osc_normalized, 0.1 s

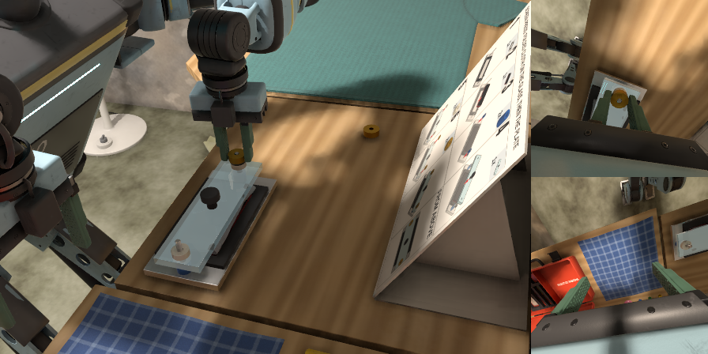R 359 -261 192, 0 0 -100, 0 100 0, 110. L 360 152 71, 0 0 -100, 97 22 0, 29. Camera 799 -549 635, -39 70 -60, 90 42 -9

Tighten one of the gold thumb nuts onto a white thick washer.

[0.000, 0.000, 0.000, 0.000, 0.000, 0.000, -1.00, 0.000, 0.000, 0.000, 0.000, 0.000, -0.005, 0.55]
